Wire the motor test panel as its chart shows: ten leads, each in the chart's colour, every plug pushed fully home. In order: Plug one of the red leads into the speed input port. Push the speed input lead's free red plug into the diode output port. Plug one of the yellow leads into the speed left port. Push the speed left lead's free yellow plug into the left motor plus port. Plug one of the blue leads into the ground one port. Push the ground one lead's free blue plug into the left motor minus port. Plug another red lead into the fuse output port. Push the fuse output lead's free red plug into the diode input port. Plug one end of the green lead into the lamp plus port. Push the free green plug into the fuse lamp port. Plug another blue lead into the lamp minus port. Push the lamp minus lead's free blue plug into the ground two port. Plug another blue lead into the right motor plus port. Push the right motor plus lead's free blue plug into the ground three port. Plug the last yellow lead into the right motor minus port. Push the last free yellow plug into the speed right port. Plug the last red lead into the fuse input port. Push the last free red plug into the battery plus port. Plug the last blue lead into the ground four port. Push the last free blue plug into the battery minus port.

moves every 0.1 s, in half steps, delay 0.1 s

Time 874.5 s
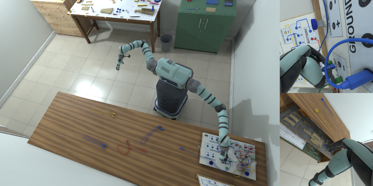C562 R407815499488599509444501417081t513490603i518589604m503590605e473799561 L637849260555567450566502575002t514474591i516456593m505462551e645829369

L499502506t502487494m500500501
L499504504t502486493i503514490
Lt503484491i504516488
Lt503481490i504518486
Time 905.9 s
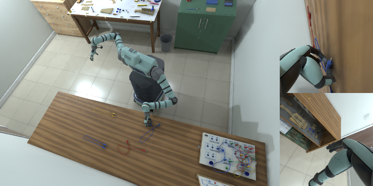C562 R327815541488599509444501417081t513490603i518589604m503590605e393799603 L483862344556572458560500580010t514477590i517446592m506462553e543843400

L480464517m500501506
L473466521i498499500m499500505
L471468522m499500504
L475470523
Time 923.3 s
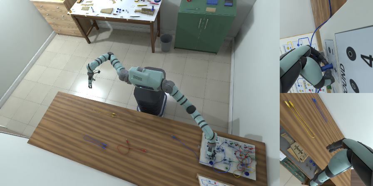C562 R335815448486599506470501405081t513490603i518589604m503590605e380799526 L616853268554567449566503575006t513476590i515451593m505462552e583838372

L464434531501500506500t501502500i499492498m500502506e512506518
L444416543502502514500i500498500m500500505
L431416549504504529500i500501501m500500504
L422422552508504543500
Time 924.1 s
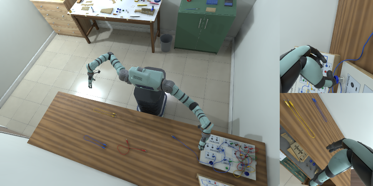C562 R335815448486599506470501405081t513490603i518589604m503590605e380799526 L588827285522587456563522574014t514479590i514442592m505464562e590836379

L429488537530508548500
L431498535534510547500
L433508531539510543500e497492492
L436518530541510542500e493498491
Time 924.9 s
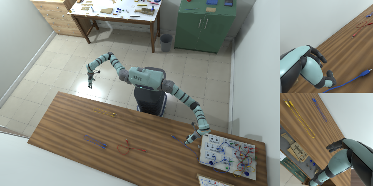C562 R335815448486599506470501405081t513490603i518589604m503590605e380799526 L556832301459591510556517581014t514479590i514442592m505464562e590832378

L457574519541508524500
L468576516534506517500
L480560512521504509500
L491538507
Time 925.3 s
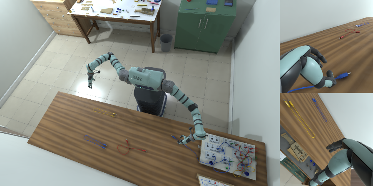C562 R335815448486599506470501405081t513490603i518589604m503590605e380799526 L546848306445574539559502580014t514479590i514442592m505464562e587838376

L497518506
hold
L500498502
hold
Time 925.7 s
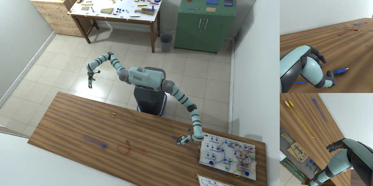C562 R335815448486599506470501405081t513490603i518589604m503590605e380799526 L544854307444572541560500580014t514479590i514442592m505464562e586841377

hold
hold
L502496502
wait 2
L482512514500502500500
L464528528e491534519
L464528528e491536521
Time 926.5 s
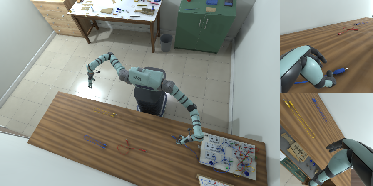C562 R335815448486599506470501405081t513490603i518589604m503590605e380799526 L543855308445572542560500580014t514479590i514442592m505464562e586842378

L473522523e494528517
L482520518
L489516511
L493512507
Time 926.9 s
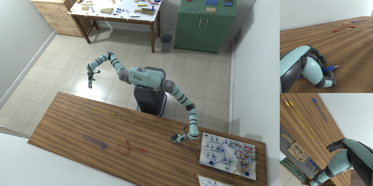C562 R335815448486599506470501405081t513490603i518589604m503590605e380799526 L536861313445572542561500580014t514479590i514442592m505464562e584849382

L497508504
hold
L499504504
Lm500500502
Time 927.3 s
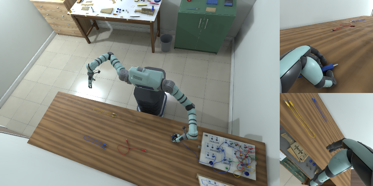C562 R334815448486599506470501405081t513490603i518589604m503590605e380799526 L535863313445572542561500579014t514479590i514442592m505464561e584850383

Lm500500503
hold
Lt501498500i500503500
Lt501496500i501505500m500500502
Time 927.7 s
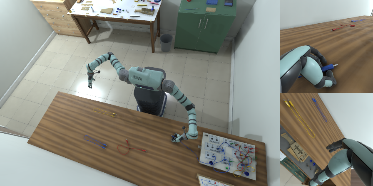C562 R334815448486599506470501405081t513490603i518589604m503590605e380799526 L535863313445572542561500579014t514479590i514442592m506464560e584850383

hold
Lt500497500i500505500
Lt500498500i500505500
Lt500498500i500505500
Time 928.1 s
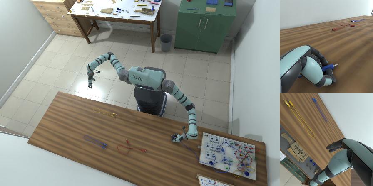C562 R334815448486599506470501405081t513490603i518589604m503590605e380799526 L535863313445573542561500579007t515475590i515448592m506464560e584850383

Lt500498500i501505500
Lt500497500i501505500
Lt500502500i501505500
Lt500497499i500504498
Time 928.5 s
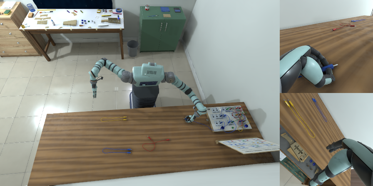C559 R401798423485599500508501400081t513490603i518589604m503590605e413782513 L638846375433573518526500597002t515473590i516453592m506464560e656833457

Lt501488494i502511492m499500500
Lt503479488i504516486m500500498
L501502503t503478486i504518484m500500498
Lt504476485i505520484m500500498
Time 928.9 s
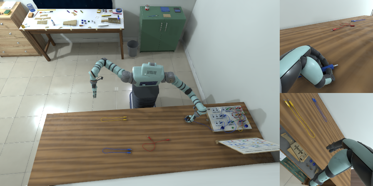C559 R401798423485599500508501400081t513490603i518589604m503590605e413782513 L638846375433572518526500597002t515473590i516454591m505463559e656833457

Lm500500498
Lt503477485m500500497
hold
L499498502
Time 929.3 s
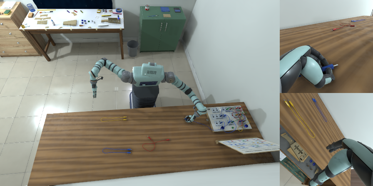C559 R401798423485599500508501400081t513490603i518589604m503590605e413782513 L638846375433572518526500597001t515473590i515454592m505463556e656833457

L501480503i505521483m500500498
L505456503
L517424503499500497500t503481488i505518486m500500498
L529400505498500492500t502485491i503515489m500499498
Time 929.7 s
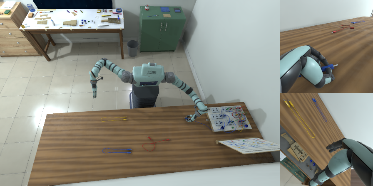C559 R401798423485599500508501400081t513490603i518589604m503590605e413782513 L639839375433572518526500597001t515472591i515454593m506463554e658830457

L547398506494498478500t501489494i502511492
L565404507490496465500e525428496
L582416510488496456500e520432498
L593432512488496452500t502488494i501512492e516436500
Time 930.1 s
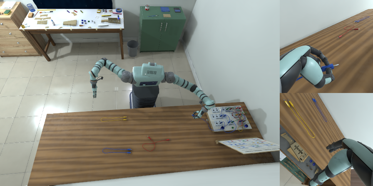C559 R401798423485599500508501400081t513490603i518589604m503590605e413782513 L652818376449585512524500597002t514473590i517454592m506462552e664815457

L598446510488496449500t502485492i501514490e511450502
L600460511489496447500t503483490i502516488e508464502
L602474510489494447500t503481489i504517487e504480500
L602486510489494447500t503479487i504519485e502496501
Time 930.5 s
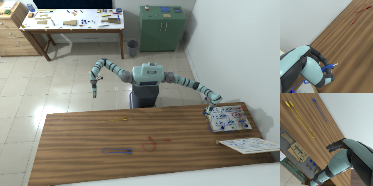C559 R401798423485599500508501400081t513490603i518589604m503590605e413782513 L675808378485599503521500598002t515472590i516454592m506462552e667803457

L601494512490496446500t503478486i505521483e499508502
L600504511491494444500
L598512510491494444500
L594522510492496445500
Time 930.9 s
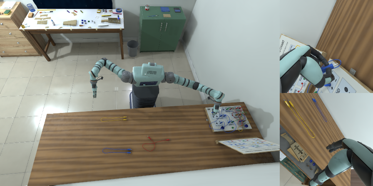C559 R401798423485599500508501400081t513490603i518589604m503590605e413782513 L699808379525597495517501599001t515472591i516454593m506462552e667804458

L589534510492494445500
L583544508492494445500
L567550508494496450500
L549554507494496458500
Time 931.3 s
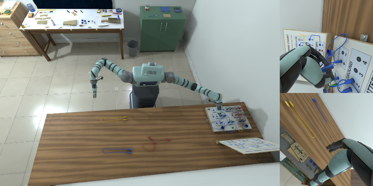C559 R401798423485599500508501400081t513490603i518589604m503590605e413782513 L719815381560579491514500599001t515472591i516454592m506462552e666813461

L528548504495496472500
L511536502499498486500
L503520502i505519484
L501506503t503483490i504516488
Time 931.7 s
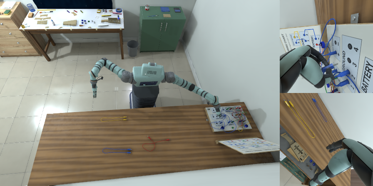C559 R401798423485599500508501400081t513490603i518589604m503590605e413782513 L725824381573568491512500599001t515472591i516454592m506462552e663822464

Lt502487493i503512491m500499499
Lt502489494i503510493
Lm500500501
Lm500501501
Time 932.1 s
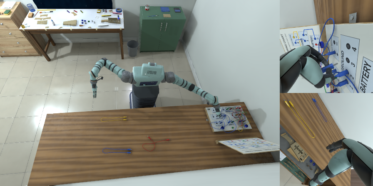C559 R401798423485599500508501400081t513490603i518589604m503590605e413782513 L725825381573567491512500599002t515472591i515454592m506461551e663823465

hold
L497504505498500499500
L493518508
L493524508498500499500
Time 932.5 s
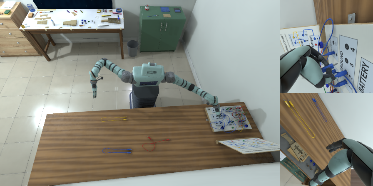C559 R401798423485599500508501400081t513490603i518589604m503590605e413782513 L725827382574567491512500599002t515473591i515454592m506462552e663823465

L498520503e490520501
L502516501497500501500
L506510497
L507506495
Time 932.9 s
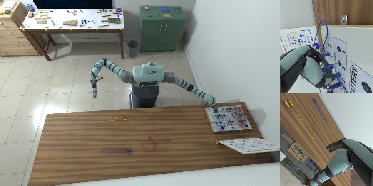C559 R401798423485599500508501400081t513490603i518589604m503590605e413782512 L725831382574567490512502599002t515473591i515454592m506462552e661827466

L506504494
L502504497
L496502502
L493502505
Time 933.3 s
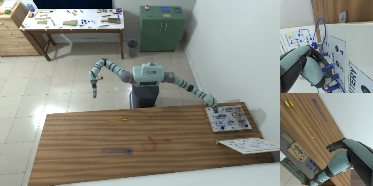C559 R401798423485599500508501400081t513490603i518589604m503590605e413782513 L726833381574567490512502599002t515473591i515454592m506462552e661827465

L493504505t501488494i503512492
Lt501486493i503514490
L498502503t502483491i504516488
Lt503481489i505518486
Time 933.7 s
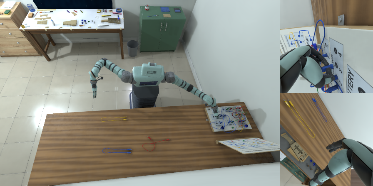C559 R401798423485599500508501400081t513490603i518589604m503590605e413782513 L725834381574567490512502599002t514472590i515454592m506462552e661828466

L501500503t504480487i505520484
Lt504478486i506521482
L501502505
L501506505
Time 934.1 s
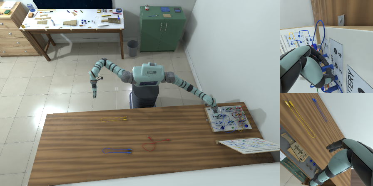C559 R401798423485599500508501400081t513490603i518589604m503590605e413782513 L725834381574567490512502599002t514472591i515454592m506462552e660828466

L503510506t504478485
L505514507
L503516506
L505520507
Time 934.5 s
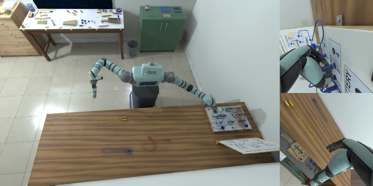C559 R401798423485599500508501400081t513490603i518589604m503590605e413782513 L725835381574567489512503599001t514472590i515453593m506462552e660829466

L505522507
L506524510
L507522508
L504516505
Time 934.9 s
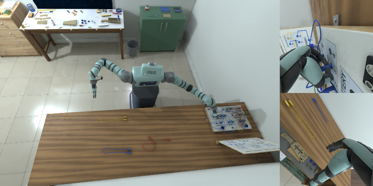C559 R400798423485599500508501400081t513490603i518589604m503590605e413782512 L725837382574567489512503599001t513471590i515452593m506462552e660830467

L504512505
L504508505
L503504506
hold
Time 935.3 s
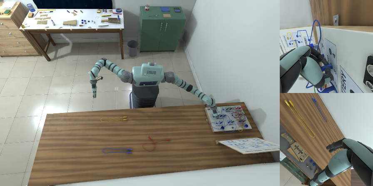C559 R401798423485599500508501400081t513490603i518589604m503590605e413782512 L725837382574567490512502599001t513471590i515452593m506462552e660830466

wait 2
L501502505t502489494i503513492
L501498505t499500500i500501500
Lt500501500i500499500
Lt500502500i500498500
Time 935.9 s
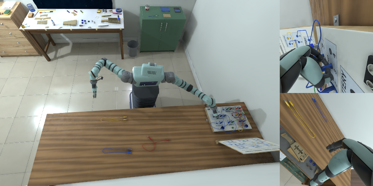C559 R401798423485599500508501400081t513490603i518589604m503590605e413782513 L725836382573567490512502599001t513471590i515451593m506462552e660830467

Lt501503500i500498500
L501496503t500504500i500498500
L494482503t500508501i499491499m500501504
L486464504t500506501i499491498m500502506
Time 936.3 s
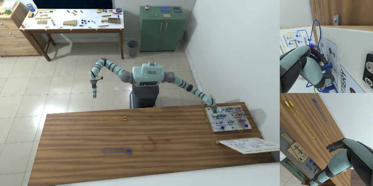C559 R401798423485599500508501400081t513490603i518589604m503590605e413782513 L725836382574567490512502599007t514474590i515448593m506462552e660829467

L478438506i499494498m500501507
L469418505t501501500i500499499m500500505e511476497
L465410505i500501500m500499504e513470494
L467406506e516462493
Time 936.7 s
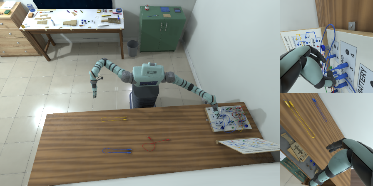C559 R401798423485599500508501400081t513490603i518589604m503590605e413782513 L719822383574567490512502599014t514479591i514441591m506464560e662826467

L469414505i500501500e517460491
L474428506m500500501e514464492
L479446504e508472493
L486462504e506480494
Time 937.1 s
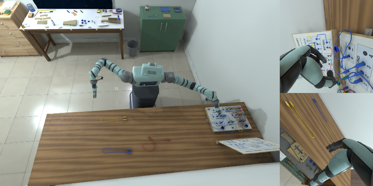C559 R401798423485599500508501400081t513490603i518589604m503590605e413782512 L713805384574567490512502599014t514479590i514442591m506463562e665818466

L494480503
hold
hold
hold
hold
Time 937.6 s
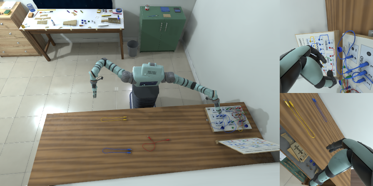C559 R401798423485599500508501400081t513490603i518589604m503590605e413782512 L712801384574567490512502599014t514479590i514442591m506463562e666815465

B500497500
B499491500
B497485500
B496479500
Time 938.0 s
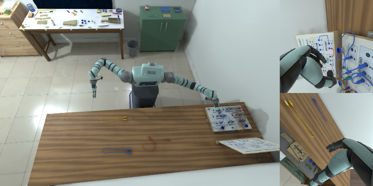C559 R399797423485599500508501400081t513490603i518589604m503590605e411782513 L710802384573567490512502599014t514479590i514442591m506463562e664815465

B496473500
B495468500
B494462500
B493457500
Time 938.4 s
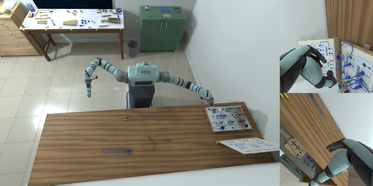C559 R386798424485599500508501400081t513490603i518589604m503590605e400782513 L696802385573567490512502599014t514479590i514442591m506463562e653815466

B492452500
B492448500
B491444500
B490440500
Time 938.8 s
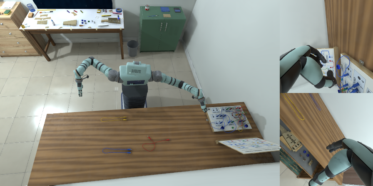C559 R363798426485599500508501400081t513490603i518589604m503590605e378782515 L674801387574567490512502599014t514479590i514442591m506463562e631815468

B490437500
B490435500
B489433500
B488431500
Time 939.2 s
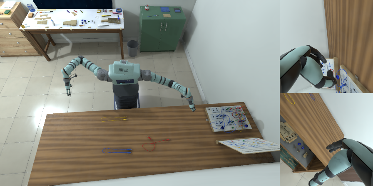C559 R334798427485599500508501400081t513490603i518589604m503590605e350782517 L645802388574567490512502599014t514479590i514442591m506463562e603815470

B489430500
B489430500
B488430500
B489431500
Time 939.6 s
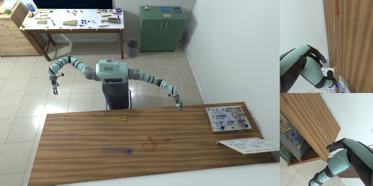C559 R302798430485599500508501400081t513490603i518589604m503590605e319782519 L613802390574567490512502599014t514479590i514442591m506463562e571815472

B489432500
B489434499
B490436499
B490439500
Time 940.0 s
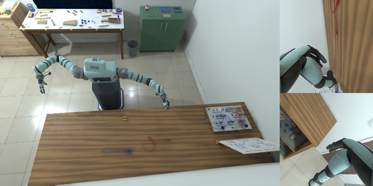C559 R271798432485599500508501400081t513490603i518589604m503590605e288782521 L582801392574567490512502599014t514479590i514442591m506463562e540815474

B490442500
B491446500
B492450500
B493454500
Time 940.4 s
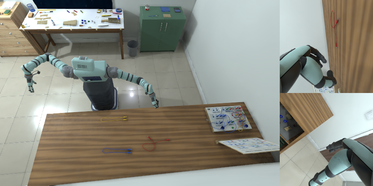C559 R245798434485599500508501400081t513490603i518589604m503590605e261782523 L556801394574567490512502599014t514479590i514442591m506463562e514815476

B494459500
B494465500
B495470500
B496476500
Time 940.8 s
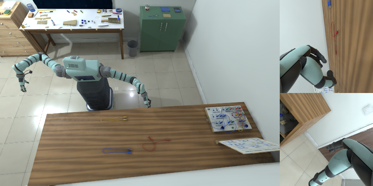C559 R227798435485599500508501400081t513490603i518589604m503590605e242782524 L538801395574567490512502599014t514479590i514442591m506463562e495815477

B497482500
B498488500
B499494500
hold
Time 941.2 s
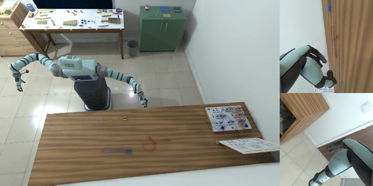C559 R220798435485599500508501400081t513490603i518589604m503590605e233782525 L531801396574567490512502599014t514479590i514442591m506463562e486815477

hold
hold
hold
hold
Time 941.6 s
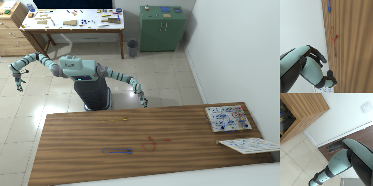C559 R221798435485599500508501400081t513490603i518589604m503590605e233782525 L531802396573567490512502599014t514479590i514442591m506463562e486815477

hold
hold
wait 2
L498496496495500501500
L496494486489502503500
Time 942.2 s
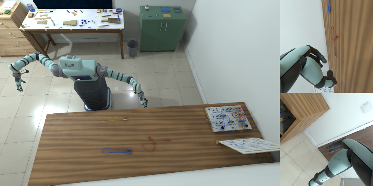C559 R221798435485599500508501400081t513490603i518589604m503590605e233782525 L531801396573567490512502599014t514479590i514442591m506463562e486815477

L497490477484504504500
L495488469475504507500e496510491
L493484464467504509500e494512490
L493476457460506509500e490518485
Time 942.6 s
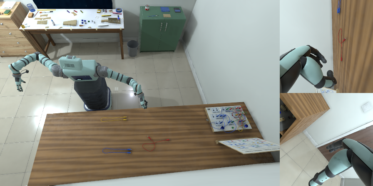C559 R221798435485599500508501400081t513490603i518589604m503590605e233782525 L530800389570568477514518597014t514479590i514442591m506463562e485817476

L491468451453506510500e488520481
L492464449447506511500e485524478
L492454449442508513500e484526472
L490446453436508512500e480528470
